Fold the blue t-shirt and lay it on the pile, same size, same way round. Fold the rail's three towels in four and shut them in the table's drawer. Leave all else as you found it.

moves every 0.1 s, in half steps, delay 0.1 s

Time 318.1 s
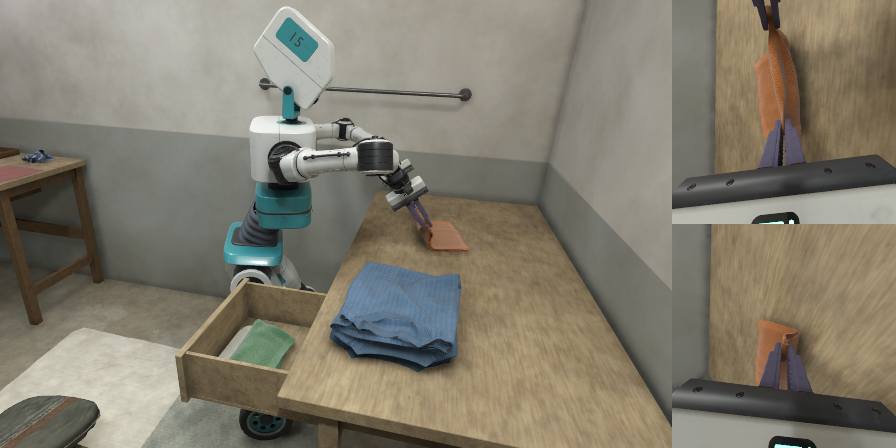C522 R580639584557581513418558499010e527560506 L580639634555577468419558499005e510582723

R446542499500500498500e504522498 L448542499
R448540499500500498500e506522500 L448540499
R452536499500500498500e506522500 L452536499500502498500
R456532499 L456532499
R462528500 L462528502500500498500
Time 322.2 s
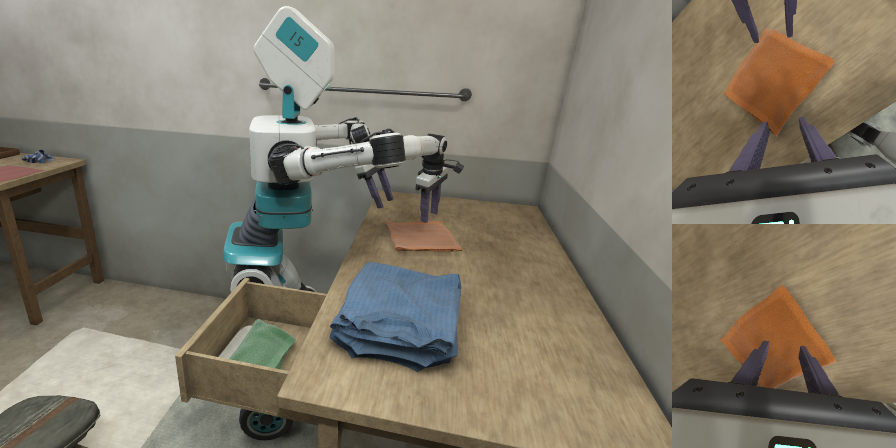C522 R587631596508598517440519422056e537558525 L551631624539592492440519422059e523578703

R523506523492472500504 L509504479492472502500
R525506526492472500500 L511506479492472502500e512500471
R523508525492472500505 L513508479492472502503e512500469
R521508525492472500500e511504553 L515508477492472502500
R521508525492472500500 L518508475492472502500
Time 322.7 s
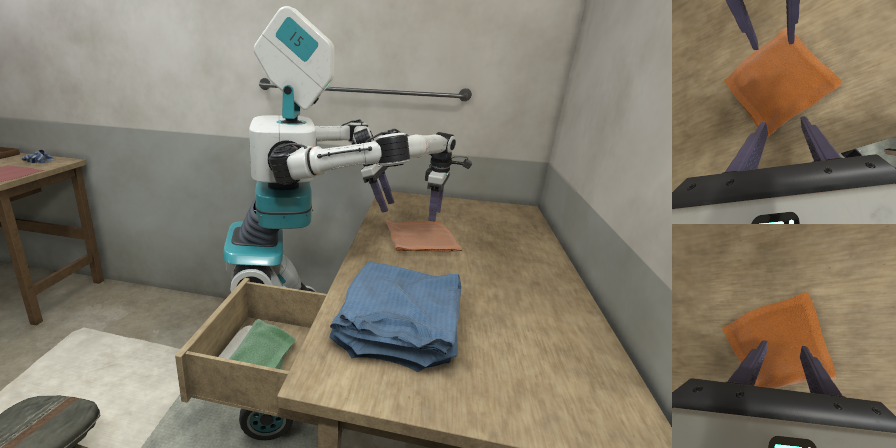C522 R593633602504599512461512409061e541561537 L554633618540592496461512409062e526578696

R519508523492472500500 L517508477492472502500
R517510523492474500503 L517508479492472502503
R517508521492474500500 L517508479492472502500
R515508521492472500500 L515508481492472502500
R513506517492472500500 L513506485492474502500
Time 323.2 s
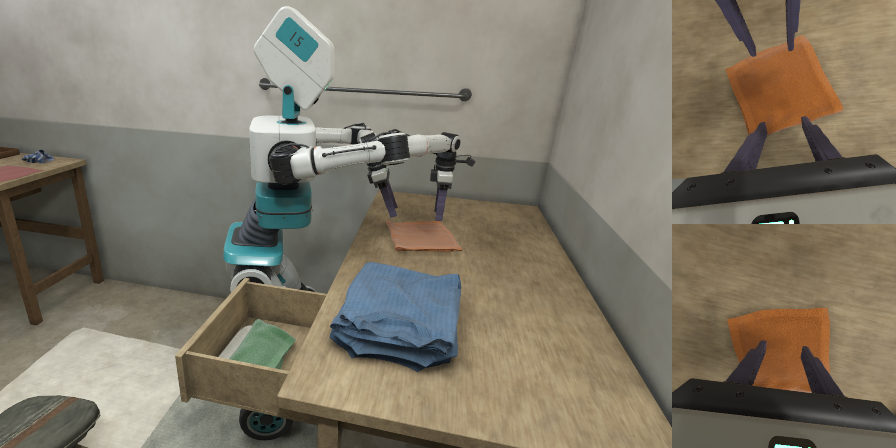C522 R598635608501600505486505401064e544563552 L558635612538592500487505401065e528581687

R511504515492474500500 L511504487492476502500
R508502508496484500500 L504502492496484500500
R502502502
L500500500
hold
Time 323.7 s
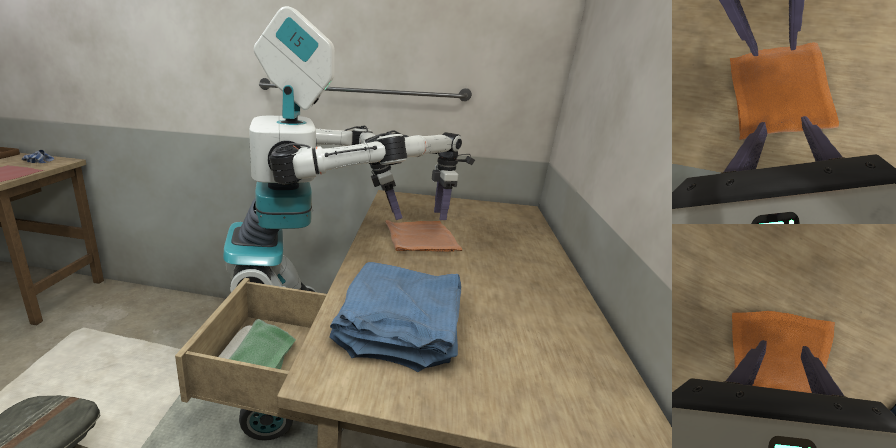C522 R600636611500600500505500400064e544566561 L561636609538593502505500400065e529582683

R502502500 L502502500
R502518500498498500500 L502516496500498500500
R500536502498494500500 L502534494500494500500
R500548504500492500500 L504546492500492500500
R500554504502492500500 L504550492500494500500
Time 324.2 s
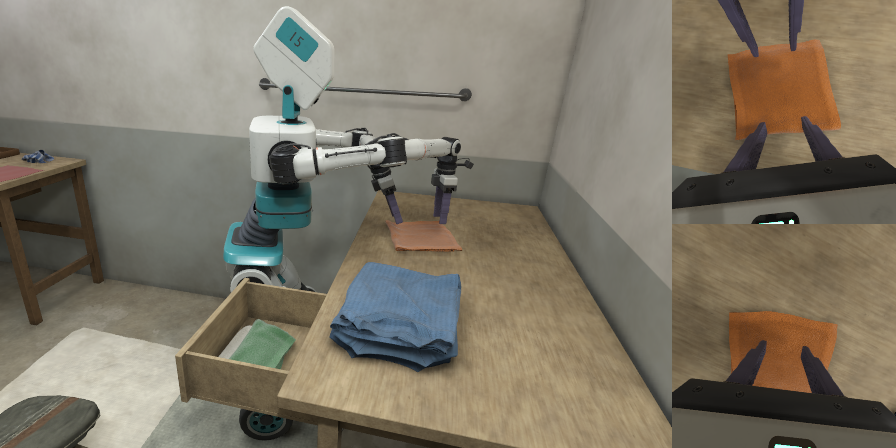C522 R600641611500600499507499400064e544568562 L561641609538593503508500400065e529584682

R500552504500492500500 L502546494500494500500
R500544502500494500500 L504540496500494500500
R500532502 L502532496498496500500
R500524500 L500524498
R500520500 L498518500
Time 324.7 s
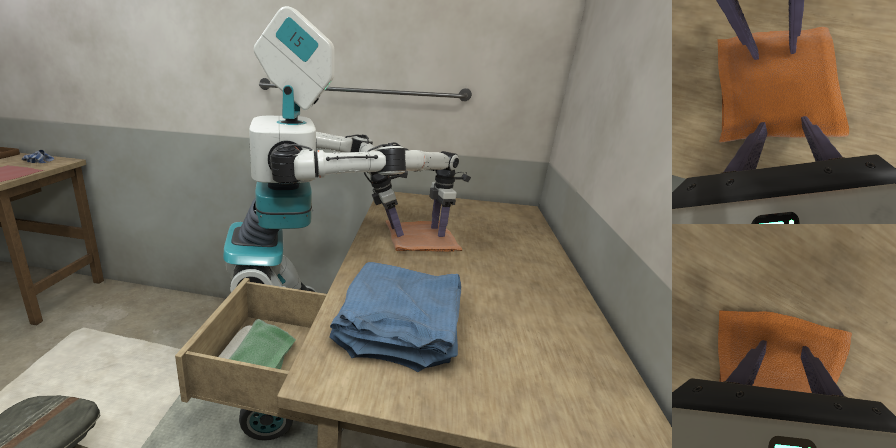C522 R600653612500600500512500401064e544575563 L562652607537593505513500401065e529590679

R500516500 L500516500
R500512500 L500514502
R500512500 L500512502
L500510502
hold
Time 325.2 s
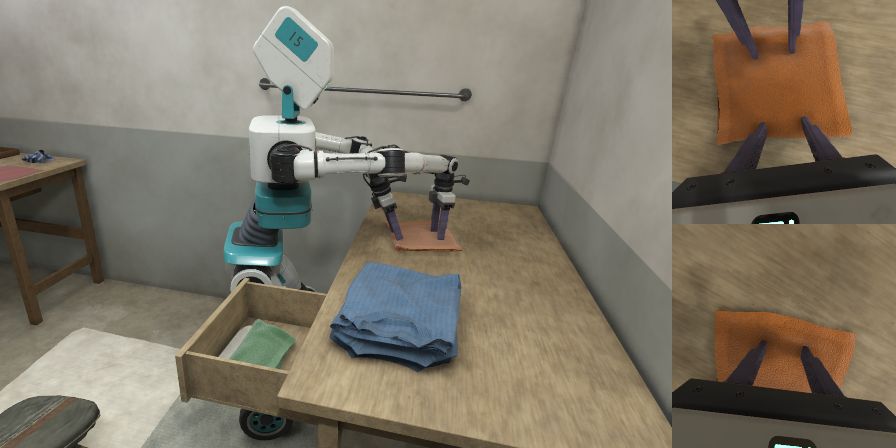C522 R600656612500600500512500401064e544576563 L562655607538592504513500401064e528592679

hold
R500510500500498500493 L500508502500500502493
hold
hold
hold
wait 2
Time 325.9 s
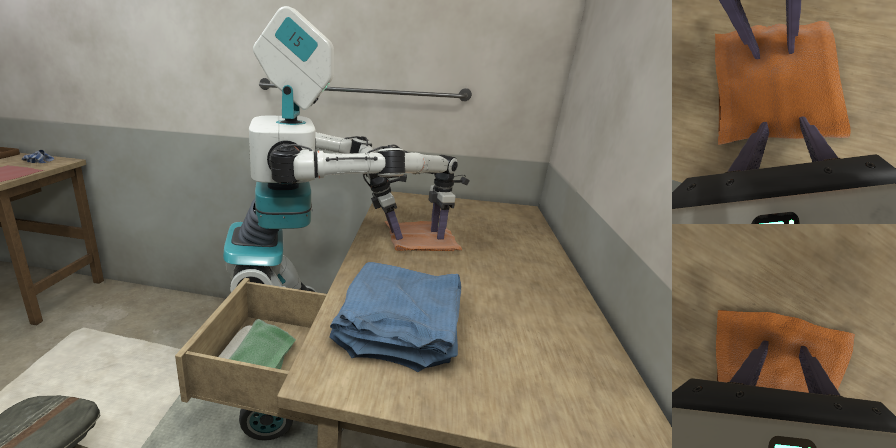C522 R600656612501600500513500401058e545576563 L562655607538593505513500401058e528592679

R500512498500500502490 L500508500500500502490
R500512498500500502490 L500508500500500502490
hold
hold
R500512500498500500492 L500508500500500500492
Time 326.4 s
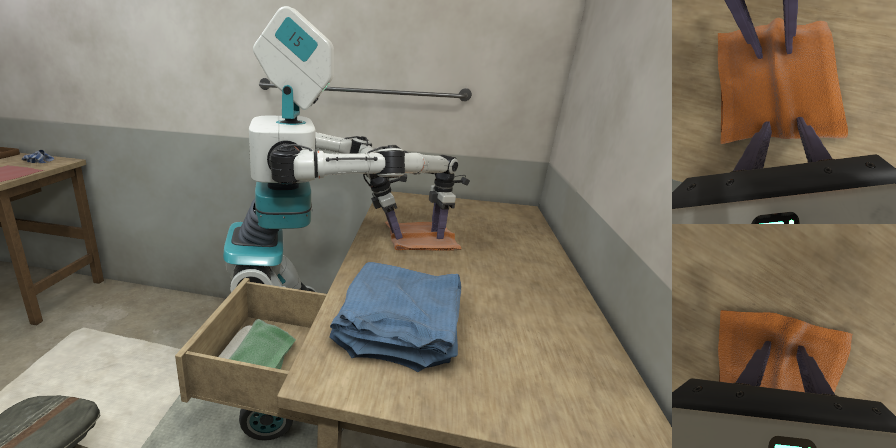C522 R600656612500600500513500401048e544577563 L562655607537593505513500401048e528592679

hold
hold
hold
R500512498500500502490 L500508498498500502491
R500512498500500502490
hold
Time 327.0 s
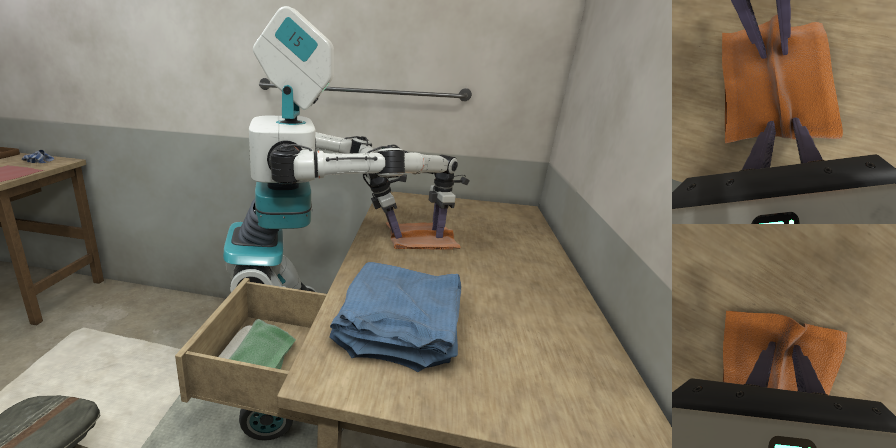C522 R600656612500600500513500401032e544577564 L562655607538592505513500401033e528592679

R500512498500500500500
R500512498500500500492 L500508500500500502490
L500508500500500502490
hold
hold
R500512498500500500490 L500508500500500502492
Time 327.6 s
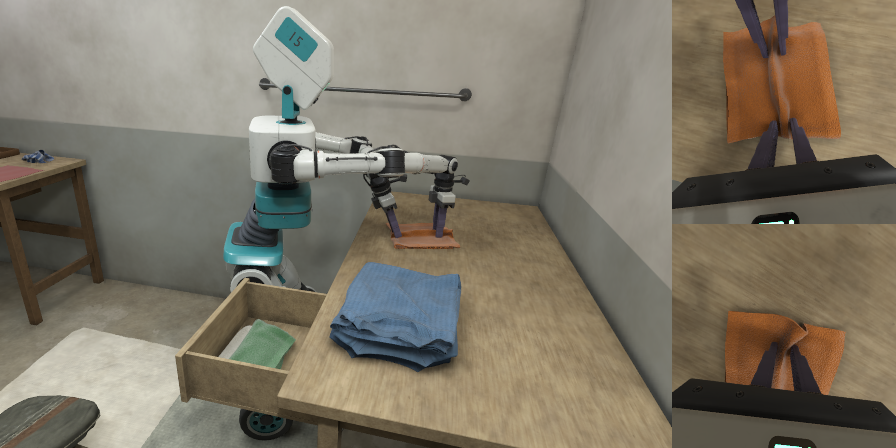C522 R600656612500600500513500401025e544576563 L562655607538592505513500401024e528592679

R500512498500500500490
hold
L500508500500500500504
hold
R500512498498500502496 L500508502500500502500
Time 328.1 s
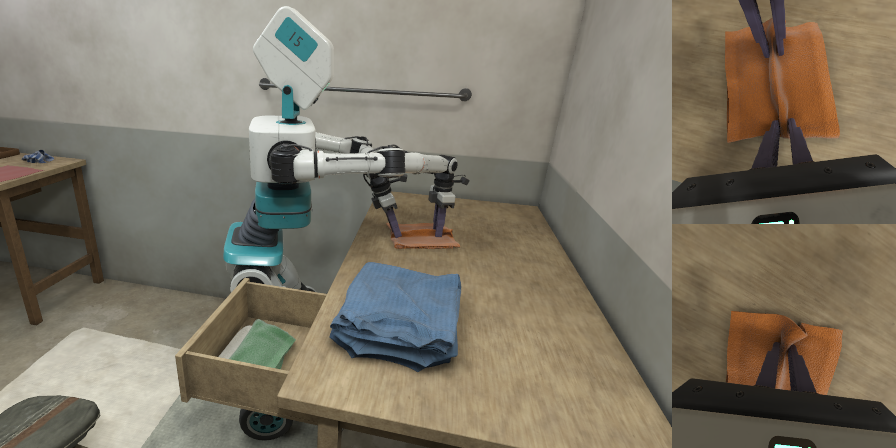C522 R600656612501600500513500401017e545576563 L562655607538592505513500401018e528592679

R500512498498500502509
R500512500500500502493 L500508502500500502490
hold
R500512498500500500500
hold
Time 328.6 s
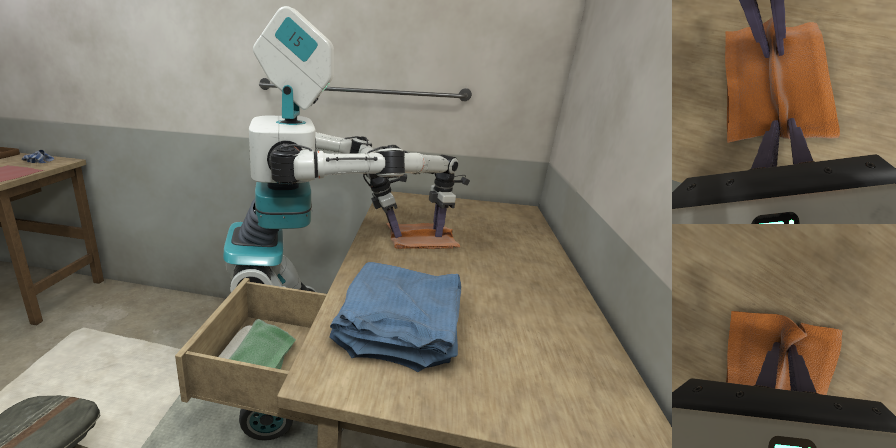C522 R600656612500600500513500401016e544577564 L562655607538592505513500401018e528592679

L500510502500500502497
hold
R500512500500500502494 L500508502502500502494
L500508502502500502494
R500514500500500500495 L500508502500500500494
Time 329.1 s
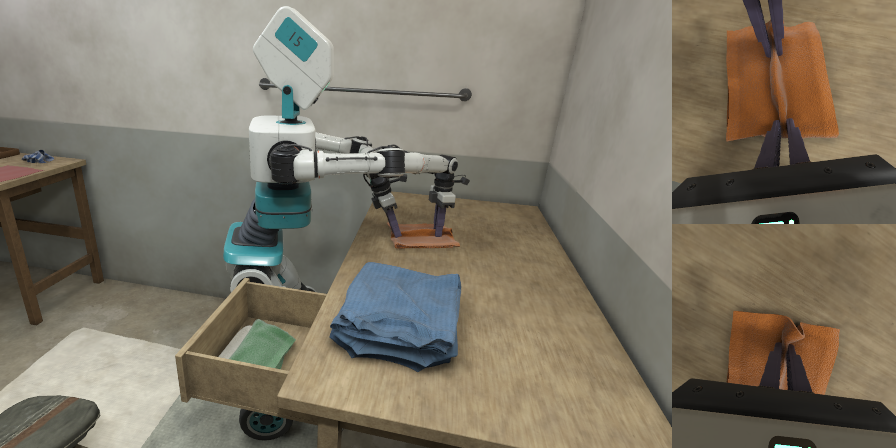C522 R600656612500600500513500401010e544576563 L562655607538593504513499401013e528592679

R500514500500500500495 L500508502500500500495
R500512500500500500495 L500508502502500502495
L500508502502500502495
hold
hold
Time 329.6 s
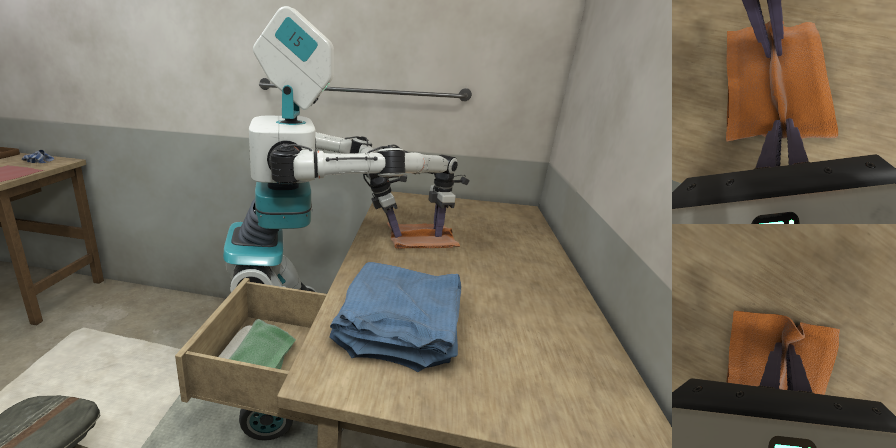C522 R600656612501600500513500401010e545576563 L562655607538592505513500401011e528592679

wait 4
R500506500 L500502502
R500500500 L500496502
R502490500 L500488502
R502482500 L498478502
R500474500 L498474500
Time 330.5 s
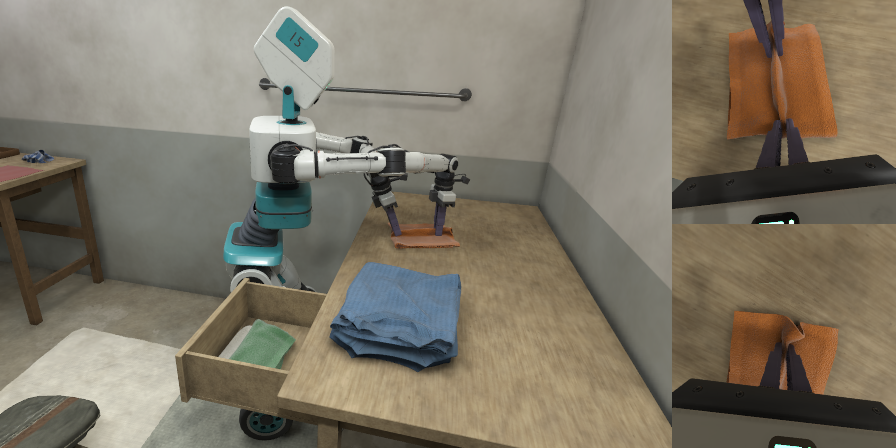C522 R600654612500600500513500401010e545576563 L562653607537593505513500401010e529591679

R500470500 L500470500
R500466500 L500464500
R502458500 L500458500
R502450500 L500452500
R502444500 L498446500
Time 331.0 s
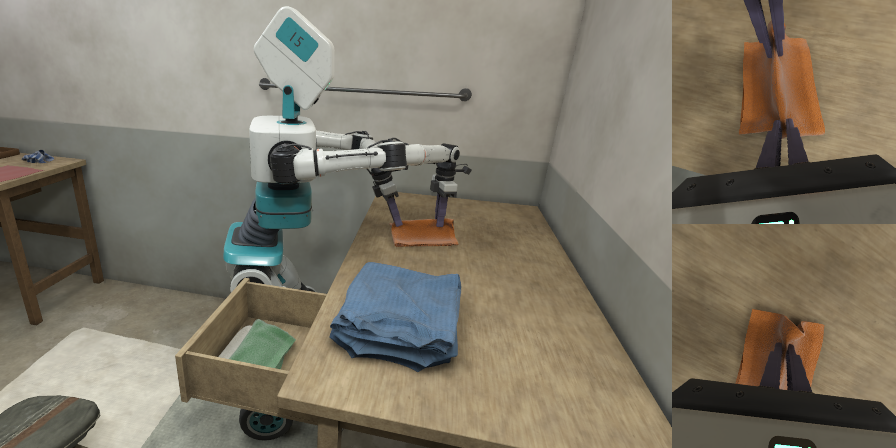C522 R600643612500600500513500401010e544570562 L562641607537593505513500401010e529585679

R502440500 L498438498
R502436502 L500436500
R502438502e496486508 L500440500e500446500
R502442498500502500500e493470514 L498442500500502500500e500440502
R498446492502512500500 L496444502502512500500
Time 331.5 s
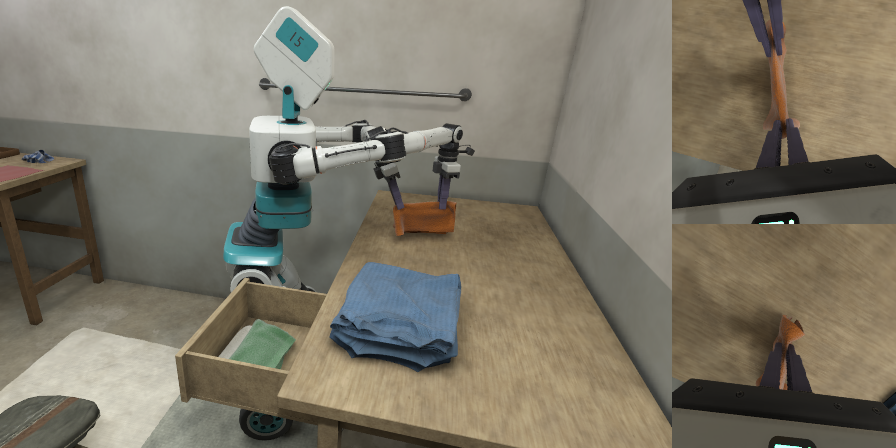C522 R600628612500600500513500401010e543565563 L562626607538592505513500401010e530576678

R497444488504522498500 L496446504504520500500
R493448478506526500500 L492448506506524500500e493458512
R492450469506526500500 L490450507508526500500e489446515
R488454467506526500500 L490454507506526500500e489456515
R488458467506526500500 L489458509506524500500
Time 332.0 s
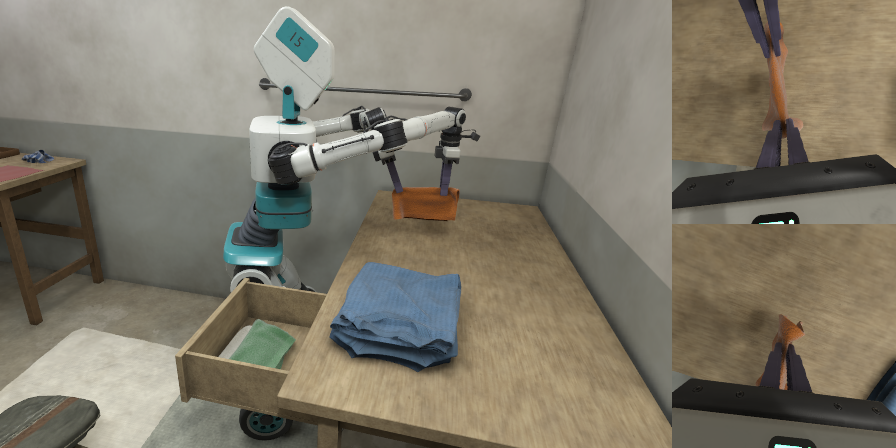C522 R598612606501600505491505401010e541554554 L560610609539592501490505401010e527561682

R486462469506526500500 L489460509506524500500
R484464471506526498500 L489464509506526500500
R482468471506526498500 L489468509506526498500
R480470473506526498500 L490470507506524498500
R481474475506526498500 L492474506506524498500
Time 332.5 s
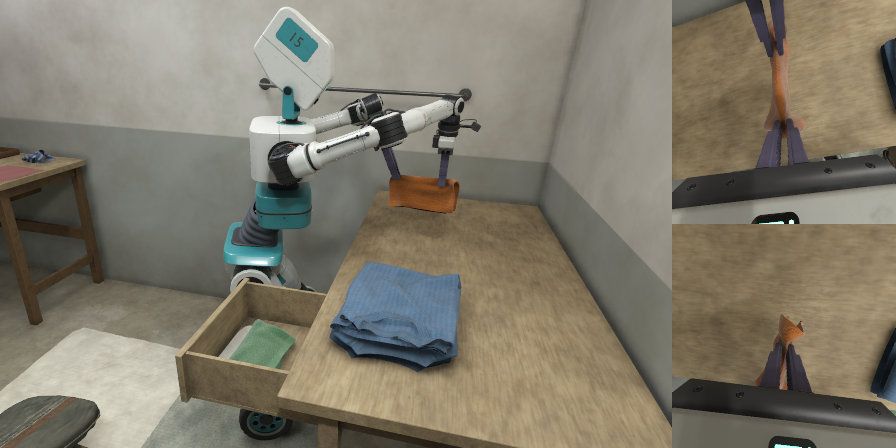C522 R594603599504599510470510405010e538549542 L557601611539592497469510405010e526557685

R485480479506524498500 L494480506506524498500
R491490489504514500500 L496488504504514500500
hold
hold
R502502498500502500500 L500502500500500500500
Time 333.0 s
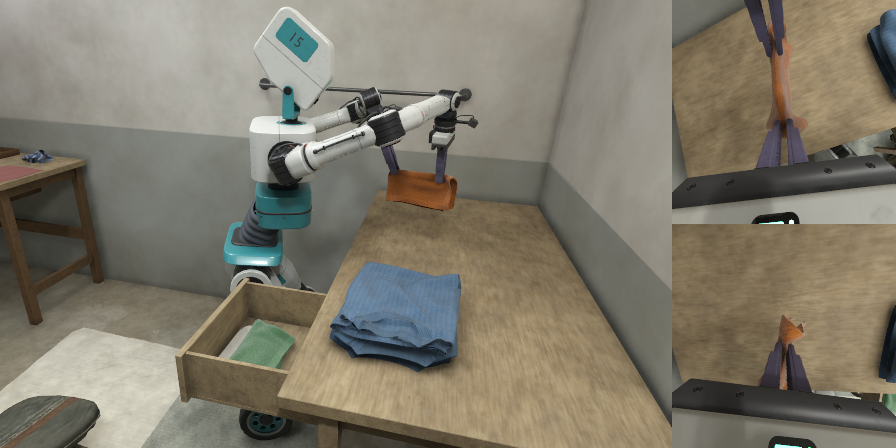C522 R591599595506599513458514410010e536546534 L556598612539592495457514411010e525556688

hold
hold
R500500500 L500500502
hold
hold
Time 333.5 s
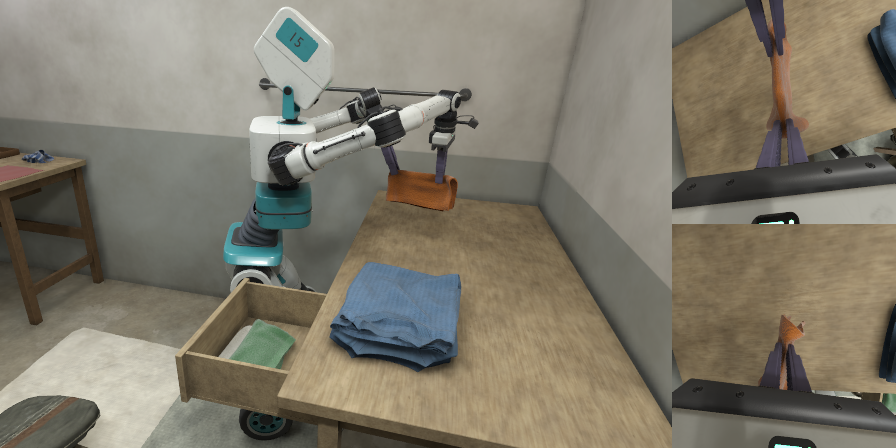C522 R591599595506599513457514411010e536546534 L556598612539592495457514411010e525556688

B500500498
B500500492
B500500484
B500500476
R500500498 L498500498 B500500468
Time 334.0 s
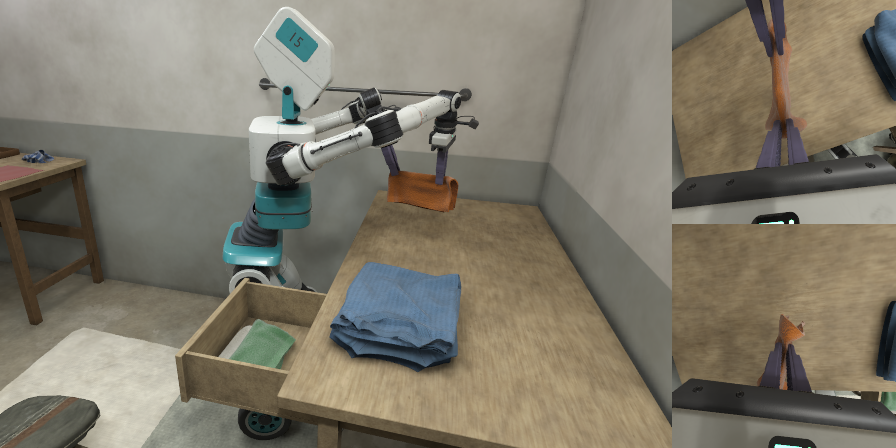C522 R591599590506599512454514412010e534546532 L556598609539592494454514412010e527556686

B500500461
B500500455
R500500498 B500500449
B500500443
R500500498 B500500438
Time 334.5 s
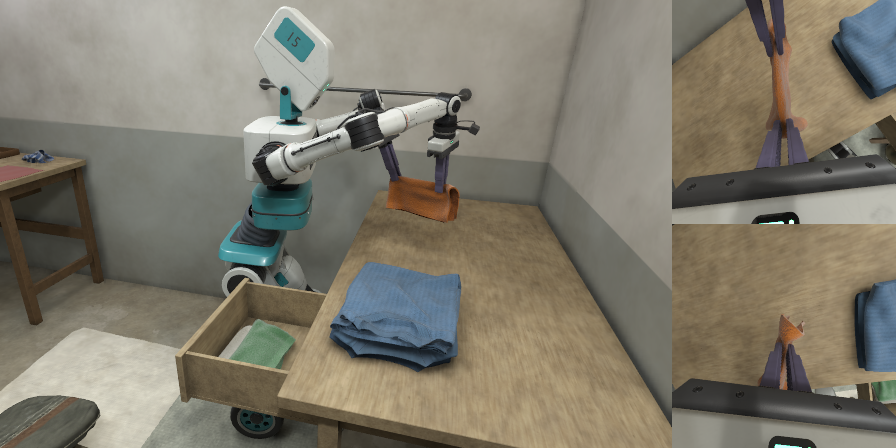C522 R585599566508599511440514421010e520546519 L554598590538592487440514421010e537556672

R500500498 B500500433
L498500498 B500500429
R500500498 L498500498500502500500 B500500425
B500500422
B500500420
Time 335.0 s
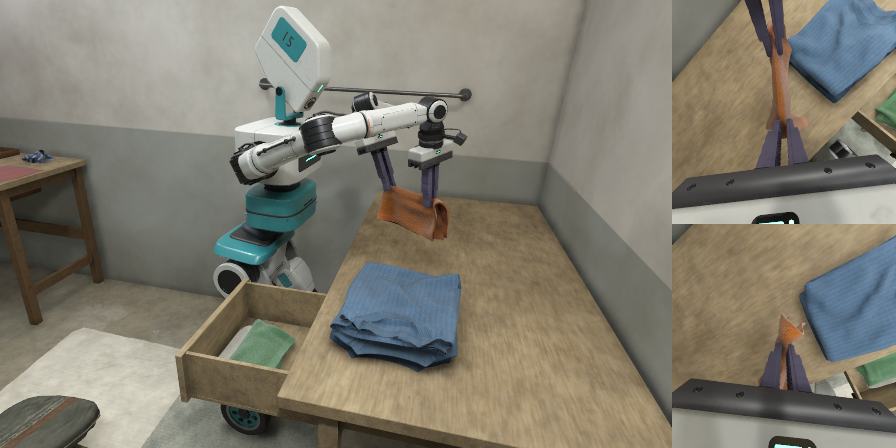C522 R568599530511599509421514440010e493546503 L545598562533592478421514441010e550556646

B500500419
B500500419
B500500419
B500500419
B500500420
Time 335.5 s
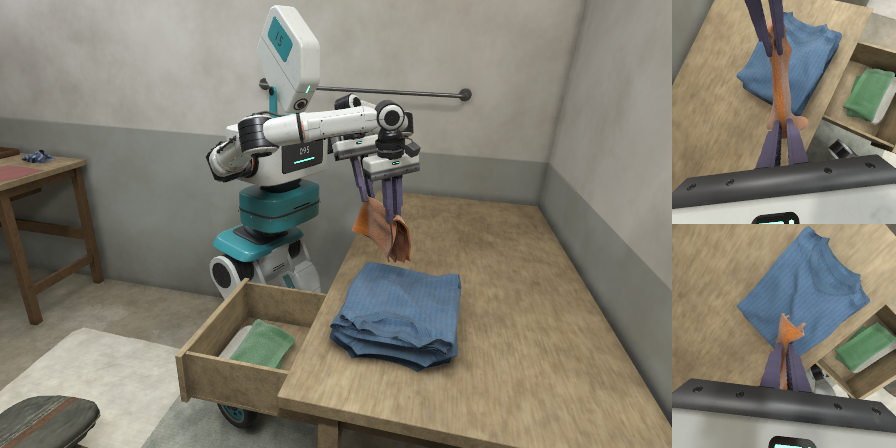C522 R537599497513599505407514467010e458546494 L525598534524592469406514468011e556556613

B500500423
B500500426
B500500429
B500500433
B500500439
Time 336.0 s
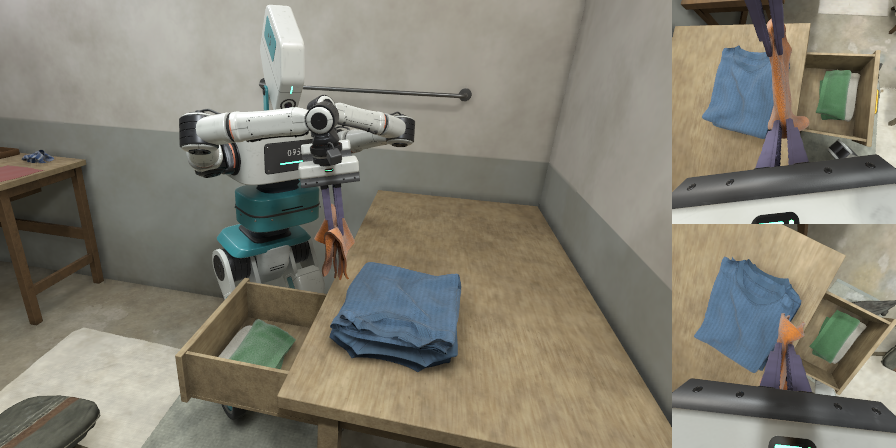C522 R501599476514599501401514496010e423546496 L499598515514592463401514496011e552556581

B500500444
L502498502 B500500450
B500500456
R502500500 B500500463
B500500470
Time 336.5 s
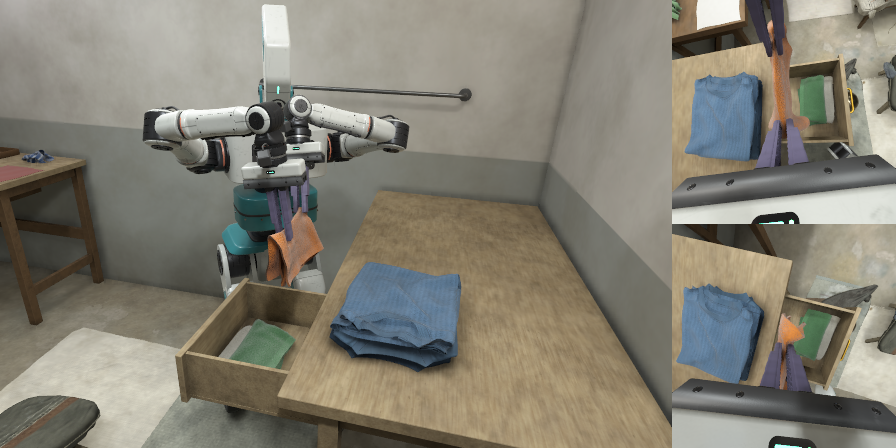C522 R473599468514599498402514515010e400546504 L480598507507592461402514516011e544556560

L502500500 B500500477
B500500485
R502500500 B500500493
L502500502
hold
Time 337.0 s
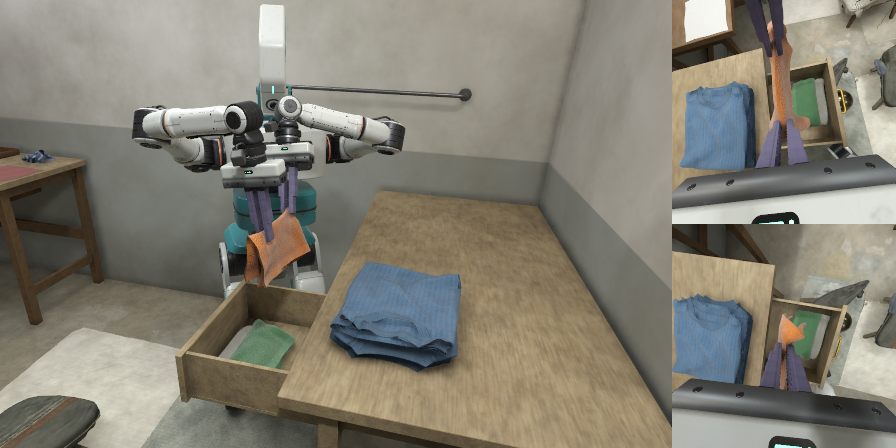C522 R465599467514599497403514521010e392546508 L473598505504592460403514522011e540556553

hold
L500500500
hold
hold
R500500500500500500500
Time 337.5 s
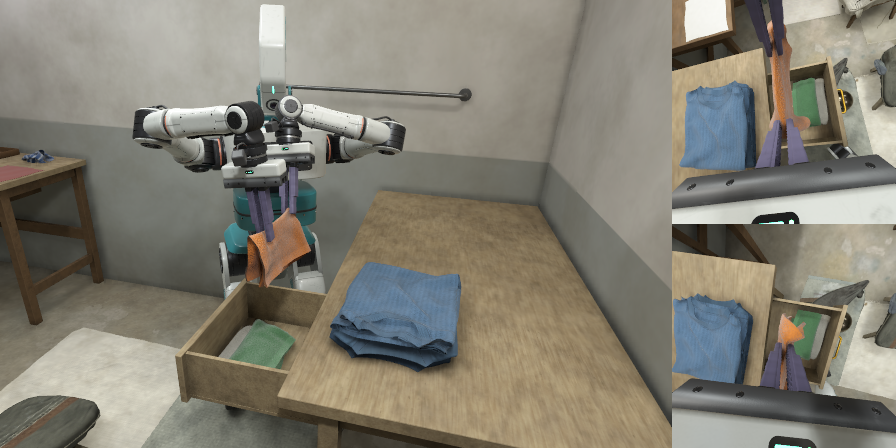C522 R465599467514599497403514521010e392546507 L474598505504592460403514522011e540556553

hold
hold
hold
hold
hold
